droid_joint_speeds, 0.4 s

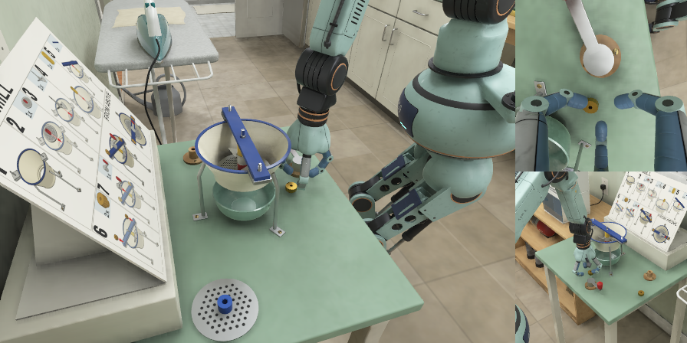R joints -38 42 112 -18 17 -95, 346 295 770, 6 4 -100, -86 51 -3, 42, tips 0 -29 133, 25 14 133, -25 15 132. Torso joints 266. Camera 392 900 1263, 7 -78 -62, -99 -10 2

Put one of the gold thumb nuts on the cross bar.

[0.02, 0.14, -0.15, 0.03, 0.01, -0.04, 0.72, 0.000, 0.005, -0.001, -0.004, -0.004, 0.000, 0.006, -0.004, -0.001, 0.000]
